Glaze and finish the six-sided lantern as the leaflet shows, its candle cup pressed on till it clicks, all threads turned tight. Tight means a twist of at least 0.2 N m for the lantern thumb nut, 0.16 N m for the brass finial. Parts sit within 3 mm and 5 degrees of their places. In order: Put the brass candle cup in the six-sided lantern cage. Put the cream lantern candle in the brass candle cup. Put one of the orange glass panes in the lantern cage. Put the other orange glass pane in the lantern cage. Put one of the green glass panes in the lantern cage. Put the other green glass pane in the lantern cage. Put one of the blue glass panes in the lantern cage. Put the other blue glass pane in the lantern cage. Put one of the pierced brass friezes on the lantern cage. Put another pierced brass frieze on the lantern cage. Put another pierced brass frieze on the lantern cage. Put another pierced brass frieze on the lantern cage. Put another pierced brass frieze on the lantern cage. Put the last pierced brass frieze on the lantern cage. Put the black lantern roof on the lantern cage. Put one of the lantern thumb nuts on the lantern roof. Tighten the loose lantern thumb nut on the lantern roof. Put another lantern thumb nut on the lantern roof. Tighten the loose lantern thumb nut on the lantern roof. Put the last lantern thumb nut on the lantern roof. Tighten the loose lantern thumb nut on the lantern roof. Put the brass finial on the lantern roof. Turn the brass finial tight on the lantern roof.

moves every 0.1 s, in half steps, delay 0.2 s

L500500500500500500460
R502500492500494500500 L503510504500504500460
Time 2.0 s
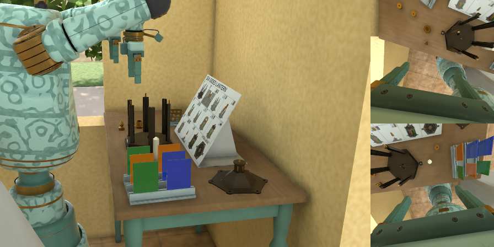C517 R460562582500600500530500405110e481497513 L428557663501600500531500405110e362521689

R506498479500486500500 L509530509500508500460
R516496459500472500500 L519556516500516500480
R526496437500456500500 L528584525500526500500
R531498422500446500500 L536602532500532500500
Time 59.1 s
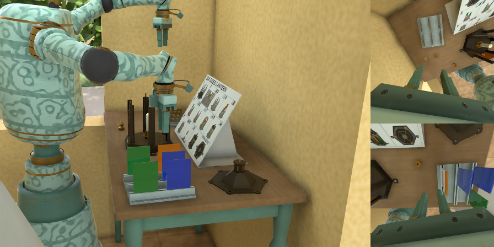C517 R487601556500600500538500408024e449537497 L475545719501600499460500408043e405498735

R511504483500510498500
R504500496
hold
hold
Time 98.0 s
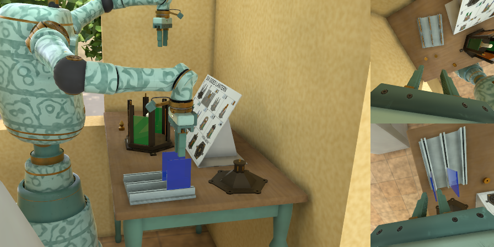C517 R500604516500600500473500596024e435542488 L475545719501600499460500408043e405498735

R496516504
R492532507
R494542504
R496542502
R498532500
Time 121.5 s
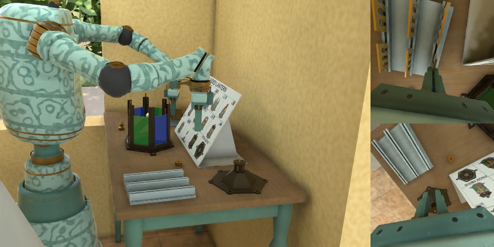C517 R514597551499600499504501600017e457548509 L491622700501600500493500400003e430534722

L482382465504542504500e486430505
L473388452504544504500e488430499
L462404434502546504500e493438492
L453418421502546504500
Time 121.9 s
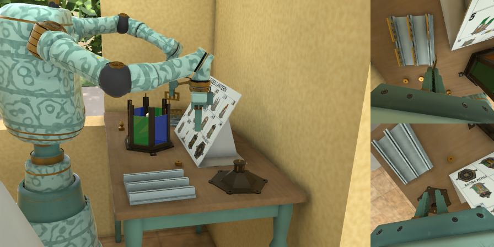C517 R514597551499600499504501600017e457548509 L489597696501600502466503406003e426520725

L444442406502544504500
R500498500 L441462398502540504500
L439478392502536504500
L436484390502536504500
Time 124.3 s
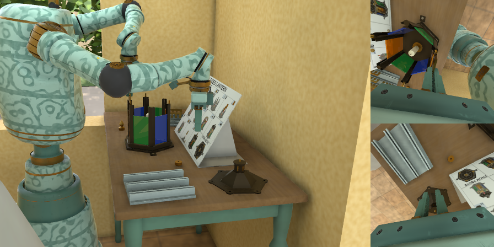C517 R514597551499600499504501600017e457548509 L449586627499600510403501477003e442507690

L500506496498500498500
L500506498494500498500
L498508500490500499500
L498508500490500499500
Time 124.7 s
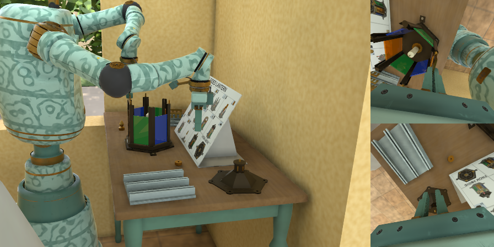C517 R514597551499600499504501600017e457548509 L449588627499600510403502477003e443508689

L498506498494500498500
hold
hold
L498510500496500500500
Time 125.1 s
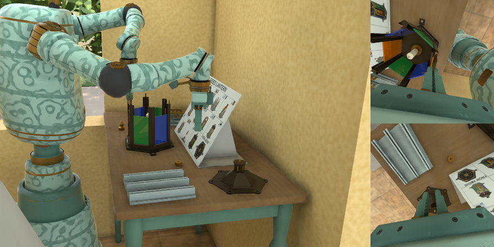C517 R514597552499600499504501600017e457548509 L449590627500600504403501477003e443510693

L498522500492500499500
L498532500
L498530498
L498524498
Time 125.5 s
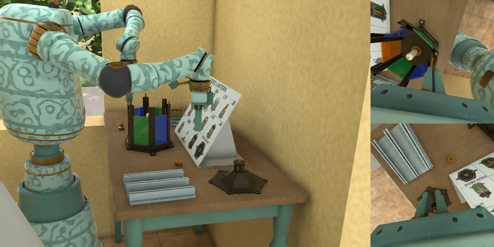C517 R514597551500600499504501600017e457548509 L449592627501600501403502476003e443513695

L498516498
L498508498498500500500
hold
hold
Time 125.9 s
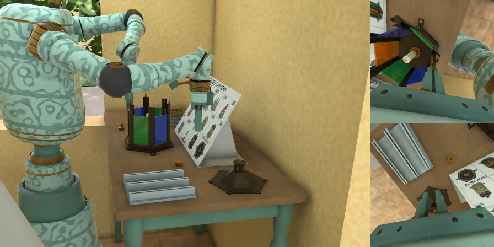C517 R514597551499600499504501600017e457548509 L449597627501600501403502476003e443517694

L498498500500500500500
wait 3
L498500500500500500514
hold
hold
L500498500
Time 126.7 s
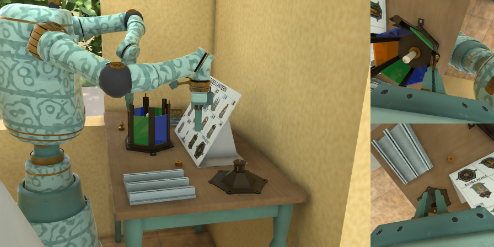C517 R514597551499600499504501600017e457548509 L449598627501600501403502476008e443517694

hold
L500482500498500500500
L500462500498500500507
L505438514500492500500
L514420533500480500500
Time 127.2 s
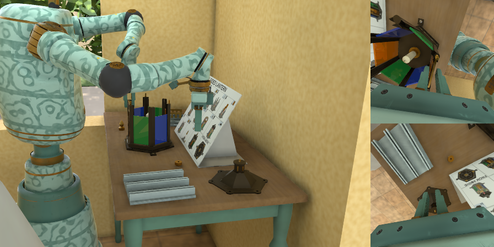C517 R514597551499600499504501600017e457548509 L449596627501600500403501477017e443516695

L531436566500470500500
L545468597500464502500
L554496615500462502500
L556508619500462500500
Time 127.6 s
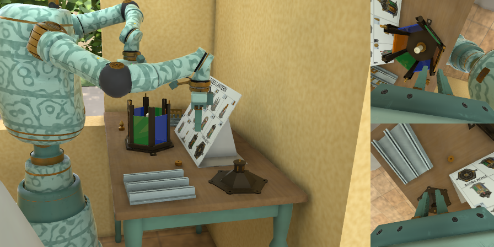C517 R514597551500600500504500600017e457548509 L452583634502600500407502464024e438506702

L556512619502462500500
L556514617502464500500
L556516618502464500500
L556516618502464500500
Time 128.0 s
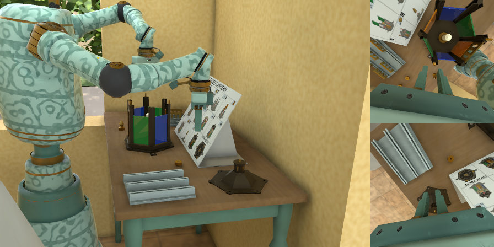C517 R514597551500600499504501600017e457548509 L464583659501600499420500440024e429508719

L554516617502464500500
L554518615502464500500
L554530615502460500500
L554546611500458498500
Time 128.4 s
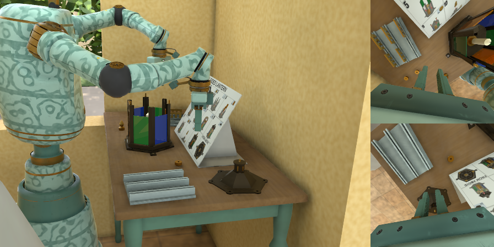C517 R514597551500600499504501600017e457548509 L476586684501600499438500421024e422513728

L546570595500456498500
L537590580502454500500
L526604556502456500500
L517610537502460498500
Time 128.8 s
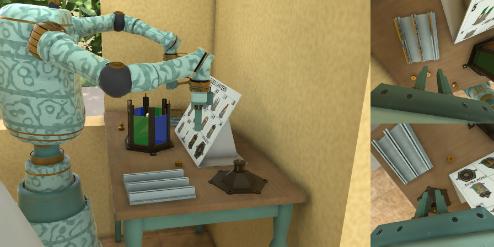C517 R514597551500600499504501600017e457548509 L487596706501600499465499406024e421521731

L509592517502470498500e517546481
L502566506502480498500
L502534500502490498500
L500514498
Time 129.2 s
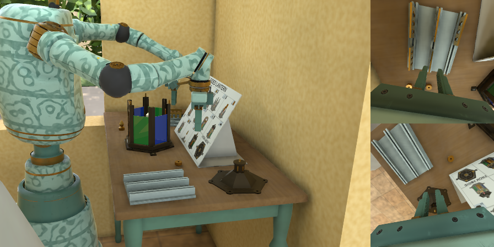C517 R514597552500600499504501600017e457548509 L491617716500600499492499400024e425533727

L500502498
hold
hold
L500510502
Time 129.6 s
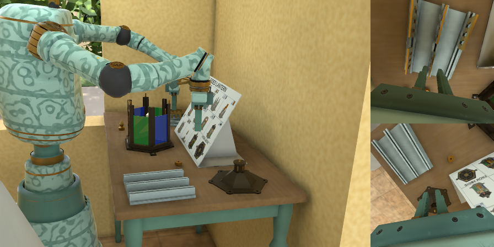C517 R514597551500600499504501600017e457548509 L491621716501600500497500400024e426536726

L500526504
L500536502
L500538502
L500528500
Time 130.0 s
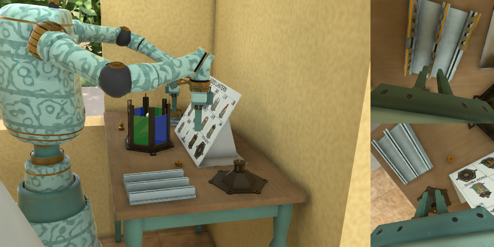C517 R514597551500600499504501600017e457548509 L492624716501600500497500400024e427537725

L498516500
hold
hold
hold
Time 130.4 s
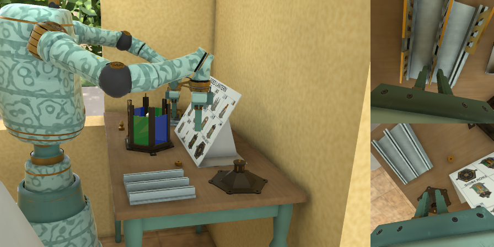C517 R514597551499600499504501600017e457548509 L492630716501600500497500400024e428542724

L500500498500500500476
hold
hold
hold
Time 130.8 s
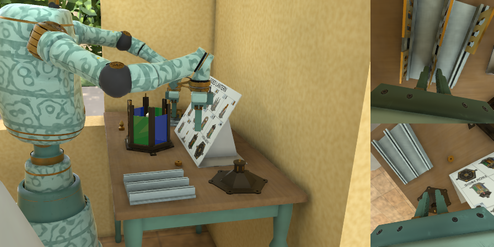C517 R514597551500600499504501600017e457548509 L492630716501600500497500400004e428542724

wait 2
L500480500
L500456498
L500420496500502498500
L497396492500504498500e482434525
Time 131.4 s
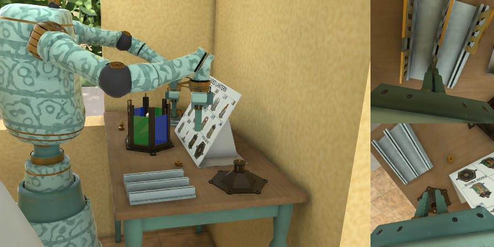C517 R514597551499600499504501600017e457548509 L492629716501600500497500400003e427541724

L493382478498506498500e483424521
L487386463498508498500
L482404435500508498500
L474426410500506500500
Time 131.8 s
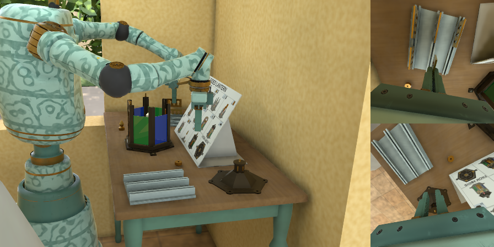C517 R514597551499600499504501600017e457548509 L491610714503600499494500400003e424528729

L469444394500506500500
L466452388498506500500
L464454384498506498500
L464456386498506498500e520452463
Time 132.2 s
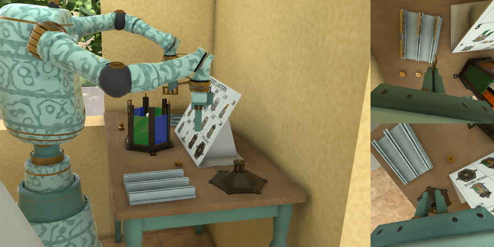C517 R514597551499600499504501600017e457548509 L486593697505600499489500401003e422517729

L466456386498506498500e525454454
L466456386500506498500
L466456384500506498500
L466456386498506498500
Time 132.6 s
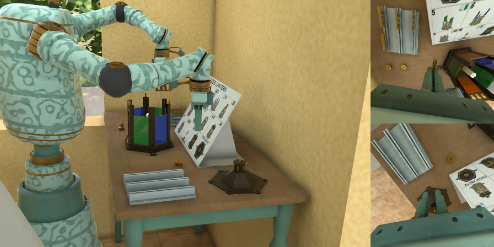C517 R514597551499600499504501600017e457548509 L479584673506600498485499401003e426507722

L466456384498506498500
L466454384498506498500
L466456386500506498500
L466460386500506498500
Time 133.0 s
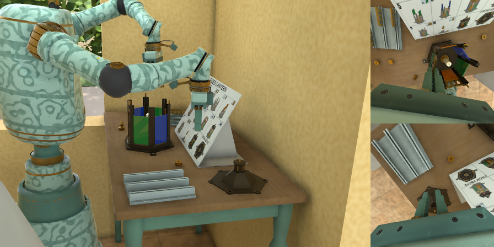C517 R514597551500600499504501600017e457548509 L472575648508600498481500402003e432499708

L466476388498506498500
L469502396498506496500
L479546427498508496500
L487582459498508496500
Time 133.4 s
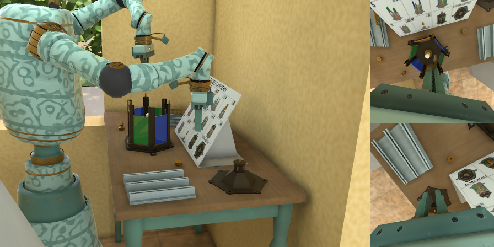C517 R514597551499600499504501600017e457548509 L465568624509600498476500403003e436491690

L495580484
L498554498
L498526502
hold
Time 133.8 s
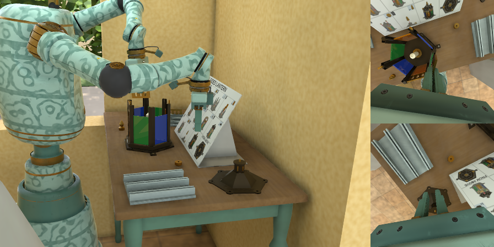C517 R514597551499600499504501600017e457548509 L462581613511599497472500404003e441498679

hold
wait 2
L500500500
L502504500
L502508502
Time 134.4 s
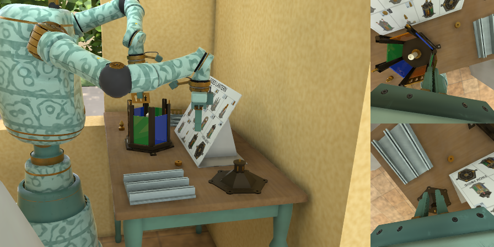C517 R514597551500600499504501600017e457548509 L462584613511599497472500404003e441500679

L500510502
L500510502
L496508500
L494506502
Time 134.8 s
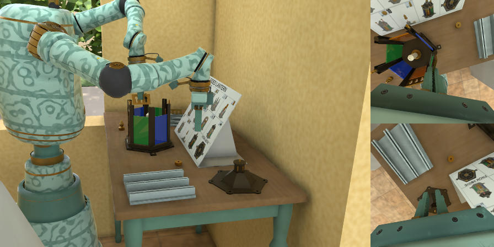C517 R514597551499600499504501600017e457548509 L462586614511599497472500404003e442501679

L494506502502500502500
L498506500502500506500
L500506498503500508500
L502508498503500510500
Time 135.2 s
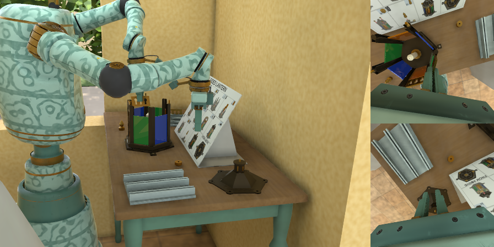C517 R514597551500600499504501600017e457548509 L462588614511599497472500404003e442502679

L500508500
hold
hold
L498500500500500502500
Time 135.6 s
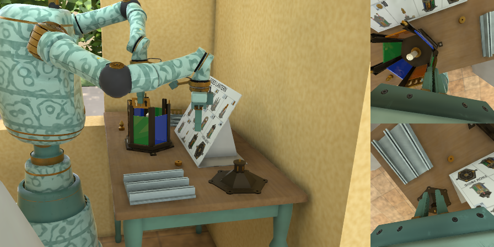C517 R514597551499600499504501600017e457548509 L462590614505600499472500404003e443504678

L500510500500500504500
L500520500502500506500
L500528500
L500530500500500502500
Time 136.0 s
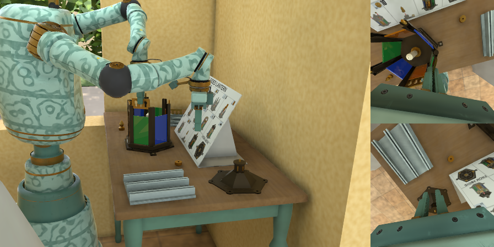C517 R514597551500600499504501600017e457548509 L462591614503600499472500404003e444505678

L498526500
L498516500
hold
hold
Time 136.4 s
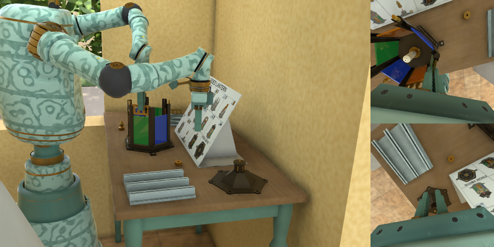C517 R514597551500600499504501600017e457548509 L462597614501600500472500404003e445510676

hold
L498500500500500500514
hold
hold
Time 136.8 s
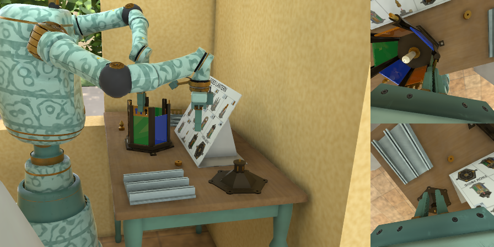C517 R514597551500600499504501600017e457548509 L462598614501600500472500404003e445510676

hold
L500488500
L500470500
L500446506500504500500
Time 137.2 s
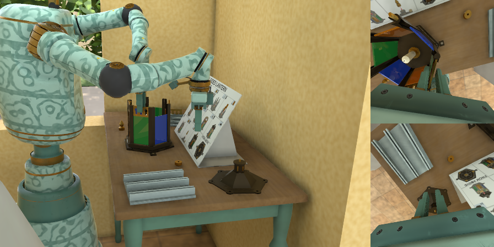C517 R514597551499600499504501600017e457548509 L462598614501600500472500404017e445510676

L505424518500510500500
L513424545500518500500
L522450583500526500500
L527478608500532500500
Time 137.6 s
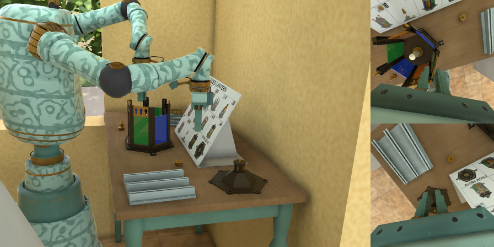C517 R514597551499600500504500600017e457548509 L463585616501600499467500406017e443504679

L532492620500532500500
L532500620502530502500
L532504618502528500500
L532508618502528500500
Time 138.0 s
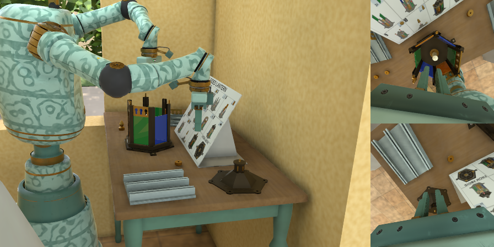C517 R514597552499600499504501600017e457548509 L469580639502600499447500415017e439504699

L532508620502530500500
L530514620502530500500
L530520618502530500500
L527532610502532500500e469536546
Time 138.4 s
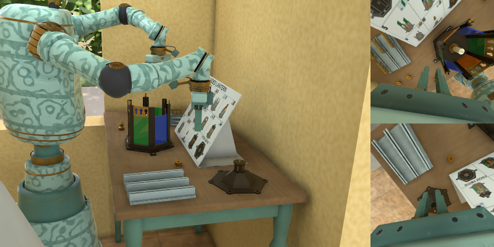C517 R514597551500600499504501600017e457548509 L476581663501600499430500428017e431511717

L524548595502532500500
L519554569502528500500
L511550537500520500500
L503534514500510498500
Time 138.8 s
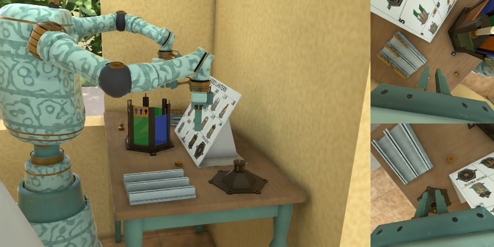C517 R514597551500600499504501600017e457548509 L482589685501600499416500446017e425519727

L498514502502504498500
hold
hold
L500500500
